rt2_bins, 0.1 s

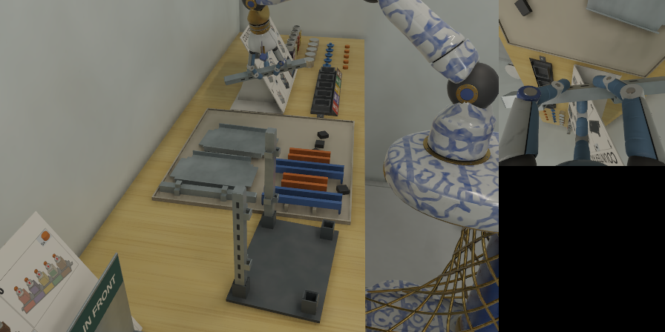R 593 -268 196, -10 -31 -94, 95 -31 1, 33, tips 0 -29 147, 29 11 147, -11 7 143. Base. Camera 368 1102 749, 17 -82 -55, -98 -20 0

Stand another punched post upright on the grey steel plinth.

0 112 136 135 113 141 139 222 128 128 128 128 128 128 128 128 128 128 128 128
